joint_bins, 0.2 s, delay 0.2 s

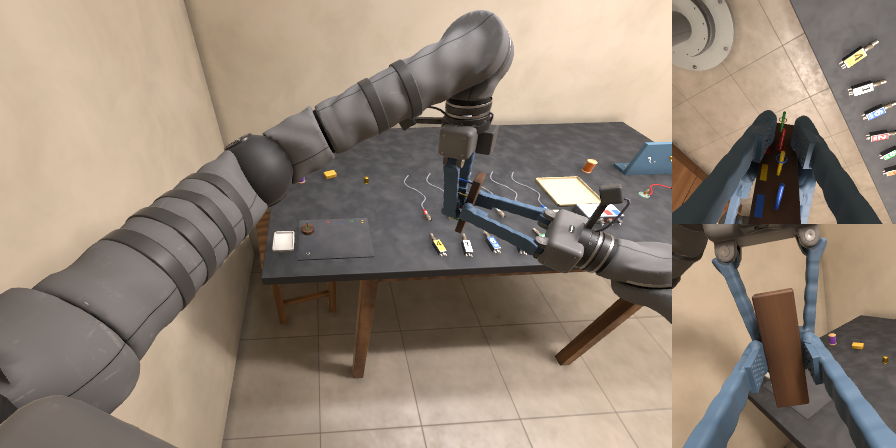R joints 54 53 -64 102 -29 34 -99, 573 -66 273, 28 96 1, 96 -28 0, 32. L joints 82 6 -61 70 130 -137 7, 583 -34 259, -4 -15 -99, 96 -27 0, 16. Camera 98 27 631, 68 24 -69, 33 -94 0

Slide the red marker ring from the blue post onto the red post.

128 128 128 128 128 128 128 45 131 126 129 125 131 124 131 33
